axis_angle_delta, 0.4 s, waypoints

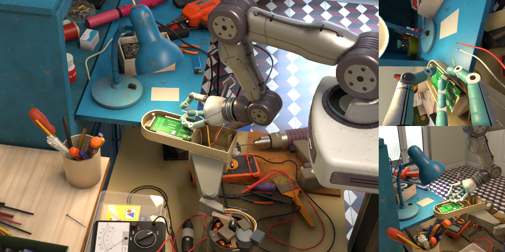R 427 -148 46, 81 -33 -48, -39 32 -86, 22, tips 0 -18 123, 15 9 123, -16 9 123. Camera 310 1024 1103, 7 -73 -68, -99 -13 4

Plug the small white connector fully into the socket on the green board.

position: 0.2 1.4 0.5; rotation: 0.77 0.49 0.41 2.3; thumb: 0.0 0.1 0.0; index: 0.0 0.0 0.0; middle: 0.1 0.0 0.0
